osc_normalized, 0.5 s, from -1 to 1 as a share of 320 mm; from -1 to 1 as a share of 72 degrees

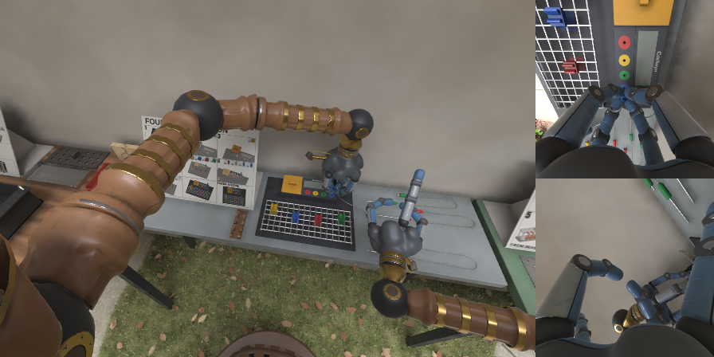R 577 -296 174, 98 -21 0, 21 98 -1, 16, tips 0 -18 163, 146 0 158, 0 18 163, -144 0 159. L 676 -134 78, -1 1 -100, 71 71 0, 6, tips 0 12 178, 14 -1 179, 0 -14 178, -12 -1 179. Base. Camera 113 10 770, 63 11 -77, 17 -99 0

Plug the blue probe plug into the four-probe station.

[0.000, 0.000, 0.000, 0.000, 0.000, 0.000, 0.84, 0.000, 0.000, 0.000, 0.000, 0.000, 0.000, 0.000, 0.000, 0.000, 0.000, 0.000, 0.000, -0.001, -0.001, -0.019, 0.000, 0.000, 0.000, 1.00, 0.000, 0.000, 0.000, 0.000, 0.000, 0.000, 0.000, 0.000, 0.000, 0.000, 0.000, 0.000, 0.000, 0.000, 0.000]
